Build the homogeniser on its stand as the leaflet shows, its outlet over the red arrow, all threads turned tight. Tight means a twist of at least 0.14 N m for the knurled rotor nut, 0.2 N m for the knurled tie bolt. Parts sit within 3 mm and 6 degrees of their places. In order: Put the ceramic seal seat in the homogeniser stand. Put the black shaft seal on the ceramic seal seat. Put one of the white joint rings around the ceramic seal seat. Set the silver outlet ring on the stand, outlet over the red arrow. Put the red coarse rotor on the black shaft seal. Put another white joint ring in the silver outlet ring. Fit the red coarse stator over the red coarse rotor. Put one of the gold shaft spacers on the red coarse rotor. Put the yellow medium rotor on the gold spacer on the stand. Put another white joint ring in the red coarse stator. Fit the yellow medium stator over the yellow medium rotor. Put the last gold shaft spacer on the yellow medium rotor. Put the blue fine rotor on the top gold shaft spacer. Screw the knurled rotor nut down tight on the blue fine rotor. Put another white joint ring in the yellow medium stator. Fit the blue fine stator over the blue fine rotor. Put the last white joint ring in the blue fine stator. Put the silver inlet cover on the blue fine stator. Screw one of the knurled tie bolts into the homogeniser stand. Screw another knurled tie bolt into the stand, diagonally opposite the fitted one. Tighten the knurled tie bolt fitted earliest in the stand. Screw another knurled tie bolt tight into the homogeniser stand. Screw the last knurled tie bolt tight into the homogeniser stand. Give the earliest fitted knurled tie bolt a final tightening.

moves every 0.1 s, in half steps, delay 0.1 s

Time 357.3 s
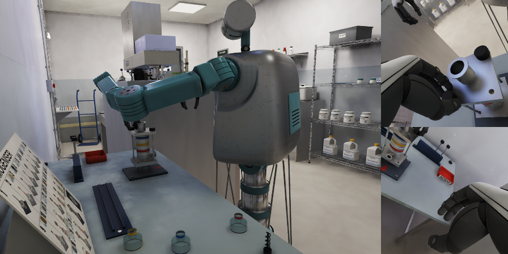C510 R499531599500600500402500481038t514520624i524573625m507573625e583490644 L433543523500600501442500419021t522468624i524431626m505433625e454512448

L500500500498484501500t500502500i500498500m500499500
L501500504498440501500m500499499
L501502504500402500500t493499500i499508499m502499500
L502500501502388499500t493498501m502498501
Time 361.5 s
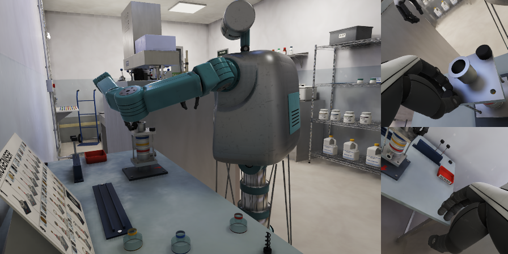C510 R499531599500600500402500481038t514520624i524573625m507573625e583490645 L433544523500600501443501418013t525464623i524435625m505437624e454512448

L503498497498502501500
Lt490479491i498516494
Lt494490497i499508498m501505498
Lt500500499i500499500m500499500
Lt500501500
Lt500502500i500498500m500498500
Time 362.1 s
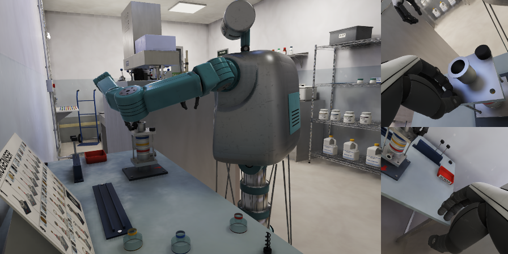C510 R499531599500600500402500481038t514520624i524573625m507573625e583490645 L433543523500600501442500418016t525465623i524434626m505435625e454512448

Lt500502500i500498500m500499500
L499500498t500501500i500499500m500501500
L500500500500468500500t500502500i500499500m500499499e507492473
L501502504498420501500t496503501i500501500m501499500
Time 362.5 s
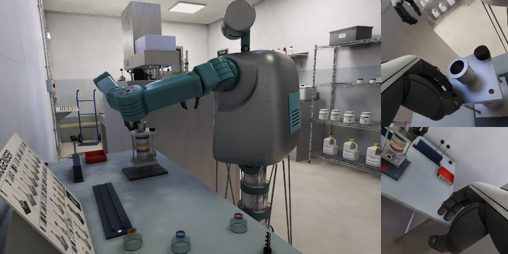C510 R499531599500600500402500481038t514520624i524573625m507573625e583490644 L433543523500600500449500414020t525467623i524432626m505433625e455512446

L501500504500392500500t490500502i500506500
L503500503502388499500m502498501
L502498501502408501500i500503500
L500498500502452501500t500492497i499504499m500504499
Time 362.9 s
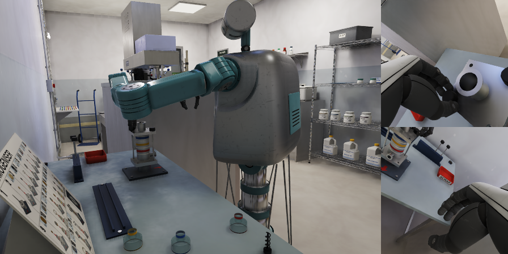C510 R499531599499600500402499481038t514520624i524573625m507573625e583490644 L434543523500600499513499401021t516470625i524435626m506431625e459509435

L499500498502500499500t504480492i498509497m499510497
L499500496502540499500t506473488i498513495m499513495
L499500496500564500500t506473488i498515494
L499498498500576500500t504473488i497516494m500511495
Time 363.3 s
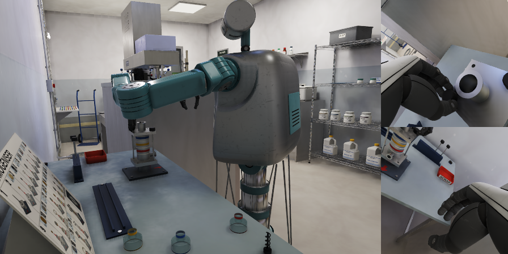C510 R499531599500600500402500482038t514520624i524573625m507573625e583490645 L433544523500600500500500400015t519465623i524434626m506435624e459509435

L500498500500582500500t501476490m500510496
L502498499500584500500t499477490
L504498499498572501500t496476490i498519494
L505498496498542499500t493477490
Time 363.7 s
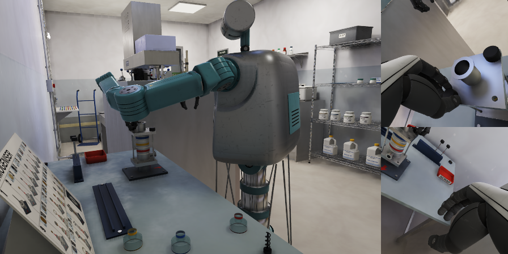C510 R499531599500600500402500482038t514520624i524573625m507573625e583490645 L432544523499600501453501412013t527464623i522433626m505439623e456511443

L507498496498516499500t490477490i499520493m501505497
hold
hold
Lt491480492i498517495m501505498
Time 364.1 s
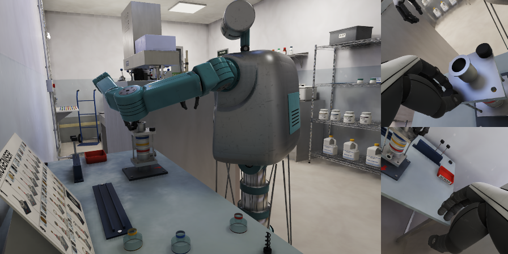C510 R499531599500600500402500481038t514520624i524573625m507573625e583490645 L432544524500600501443501418012t527463623i524433625m504439623e454512448

L508496498t495492497i499507498m501502499
L508496500t500501500i500499500m500499500
L509492502t500501500i500499500
L507470502t500501500i500498500m500498500e494482502
L501446502t500499499i500499500m500500499
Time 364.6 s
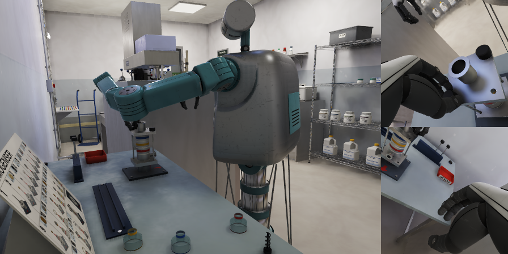C510 R499531599500600500402500481038t514520624i524573625m507573625e583490644 L433542524500600500442500418016t528466623i524433625m504437624e453511449

L494436500500496500500t498504500i500497500m500497500
L488438501500488500500t493512501i500492500m501490501
L471454502500472500500t491515502i500492500m502489502
L453472503500456500500t492512501i500495500
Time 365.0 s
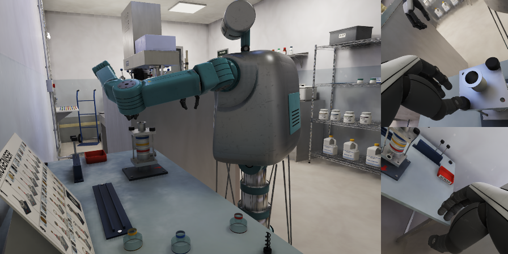C510 R499531599500600500402500481038t514520624i524573625m507573625e583490645 L432531524500600500445500416023t525469623i524429626m504434624e452506450

L434488502500442500500t494507501i500499500m501496501
L424496503500432500500
L420504502500426500500
L420508504501424502500t499500500
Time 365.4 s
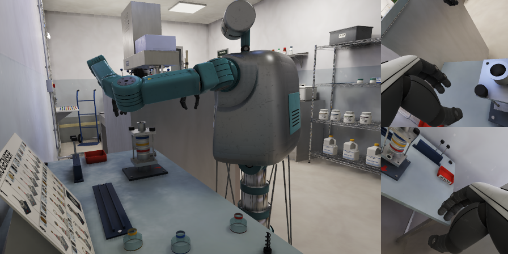C510 R499531599500600500402500481038t514520624i524573625m507573625e583490645 L418527525501600500488500401042t516482625i524424626m506425625e452504449

L418512505501424502500
L418516503501426502500
L418520505501426502500e494494516
L418522505501424502500
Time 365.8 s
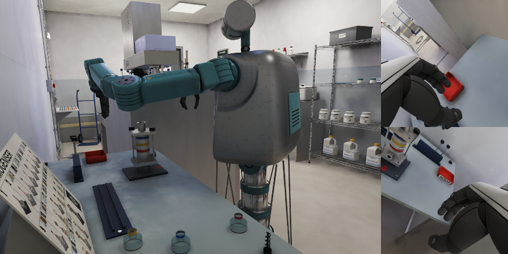C510 R499531599500600500402500481038t514520624i524573625m507573625e583490645 L401530525501600500541500409042t516482625i524424626m506425625e451504451

L418526505501424502500
L418530505499424502500
L418534505499424502500
L420538504499426502500
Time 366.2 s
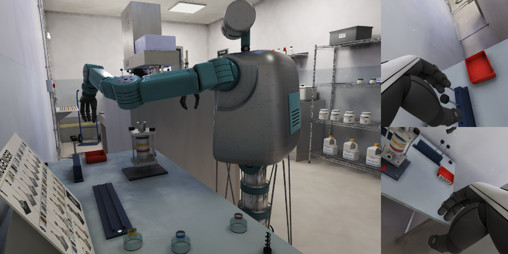C510 R499531599500600500402500481038t514520624i524573625m507573625e583490645 L384535526501600500582499443042t516482625i524424626m506425625e449504461

L426544504499432502500
L437546505499442502500
L455546504499458502500
L473540501499474502500
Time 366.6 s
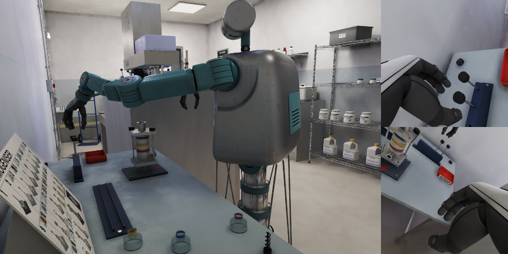C510 R499531599500600500402500482038t514520624i524573625m507573625e583490644 L369544527501600500599499485042t516482625i524424626m506425625e449503478

L487528499499488502500
hold
hold
hold
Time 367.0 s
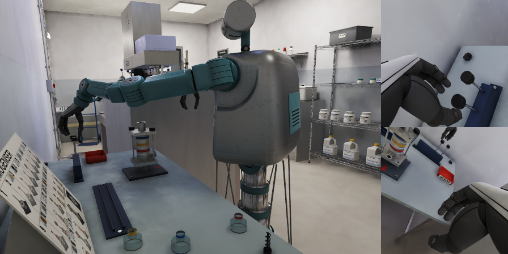C510 R499531599500600500402500481038t514520624i524573625m507573625e583490644 L367549527500600500600500493042t516482625i524424626m506425625e450504481

hold
hold
L501514502t499497500i500503500m500503500
L499526502t499494500i500505500m500505500
L499530502i500505500
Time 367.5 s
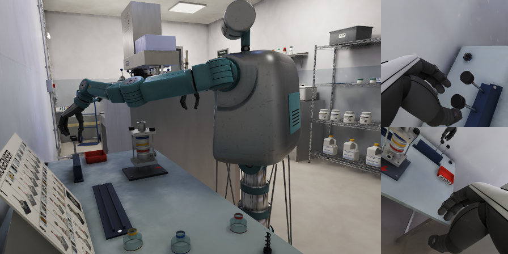C510 R499531599499600500402499481038t514520624i524573625m507573625e583490644 L367551527500600500600500493039t515480625i524426626m506427625e450505482

L501524502502500499500t500497500i500501500m500501500
L501514502t501492498i500504499m500504499
Lt500496500i500505500m500505500
L500500500t500491500i500511500m500510500
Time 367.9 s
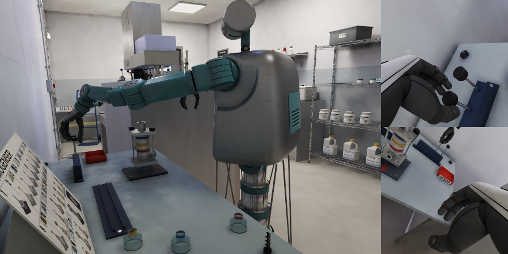C510 R499531599500600500402500481038t514520624i524573625m507573625e583490644 L367555528500600501600500493027t515473624i524430625m506431625e450506482

Lt500491500i500511500m501511500
Lt500496499i500501499m500502499
Lt501489496i499501498m500503497
Lt502481493i498504497m499506496
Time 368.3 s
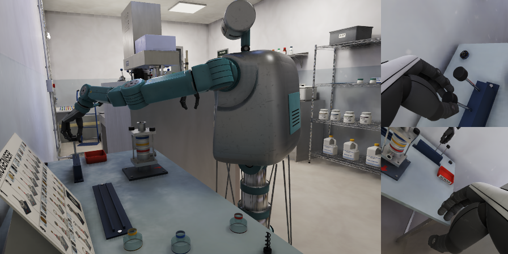C510 R499531599499600500402499481038t514520624i524573625m507573625e583490644 L367554528500600501600500493019t515471625i524437625m506436626e450507482

L500496500i499507498m500508496
L500470500t500490497i499506499m500508498
L500440500
L500412500
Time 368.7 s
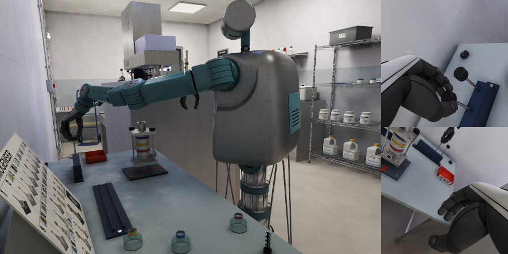C510 R499531599500600500402500481038t514520624i524573625m507573625e583490644 L367551528500600501600500493017t516468624i524436625m506435625e450504481

L501398502t500489497
L508412506500508500500e493454496
L517440516500516500500
L532466526498532501500
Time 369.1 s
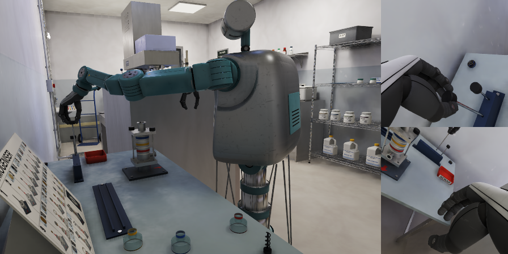C510 R499531599499600500402499481038t514520624i524573625m507573625e583490644 L367534528500600501600500491017t516469624i524437625m506436625e449497481

L544480539499548498500
L552490545499556498500t500487497m500507497
L552496545500554500500t500485495i499506498m500508496
L544500537500544500500t500484495i499507498m499509496
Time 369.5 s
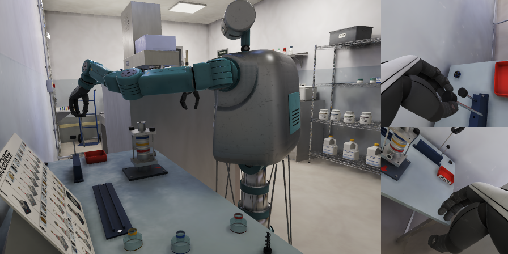C510 R499531599500600500402500481038t514520624i524573625m507573625e583490644 L376529535500600500592500462017t516469624i523437625m506436625e448498476

L530502525500530500500t500483494
L514502513502516499500t500486496i499506499m500508497
L504500505t500489497i500504499m500507498
hold
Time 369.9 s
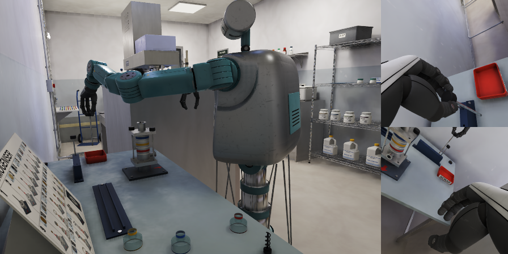C510 R499531599500600500402500481038t514520624i524573625m507573625e583490644 L383529541499600500581500441017t516468624i524437625m506436625e448500474

Lm500507497
hold
B497498503
B488492512
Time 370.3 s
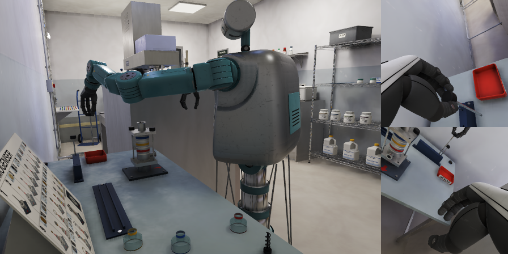C510 R499531599500600500402500481038t514520624i524573625m507573625e583490645 L383529541500600500581500441017t516469624i524437625m506436625e449500474

B477484524
B466476535
B458470543
B453467548
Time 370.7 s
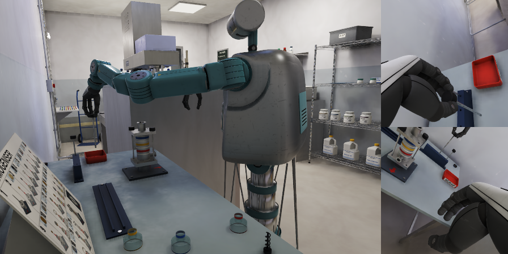C510 R504531594500600500403500475038t514520624i524573625m507573625e586490645 L392529529500600500585500447017t516469624i524437625m506436625e462500467

B453466550
B456468547
B462473540
B470479531
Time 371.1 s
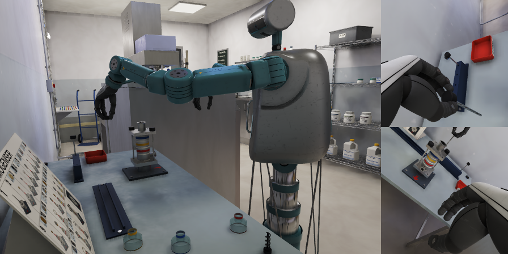C510 R520531584499600500409499460038t514520624i524573625m507573625e592490648 L420529502499600500592501461017t516469624i524437625m506436625e502500451

L496504499499500498500 B481487519
B493495507
L496502501
hold
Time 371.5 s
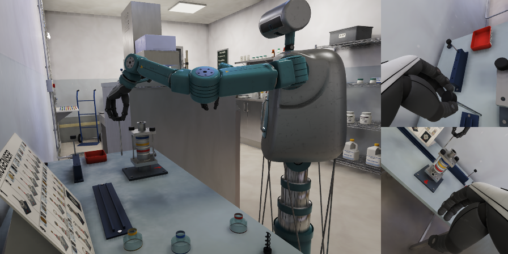C510 R526531582499600500411499455038t514520624i524573625m507573625e593490649 L429529495500600500594500466017t516469624i524437625m506436625e510500449

hold
hold
hold
hold
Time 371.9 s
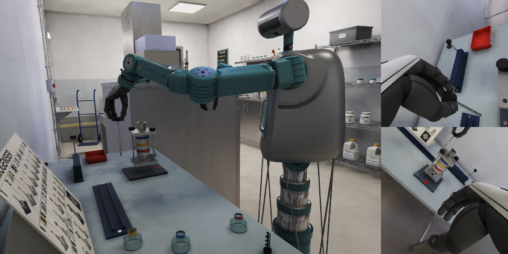C510 R525531582499600500411499455038t514520624i524573625m507573625e593490649 L428529495500600500594500465017t516469624i524437625m506436625e510499449

hold
hold
L500494500
L501474502
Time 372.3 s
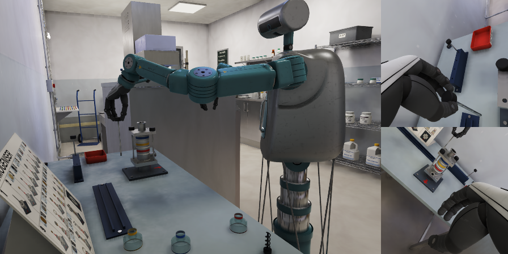C510 R525531582500600500411500455038t514520624i524573625m507573625e593490649 L428529495500600500594500465017t516469624i524437625m506436625e510500449

L503448503500504500500
L508420512500512500500
L515402525500522500500
L527402542500538500500
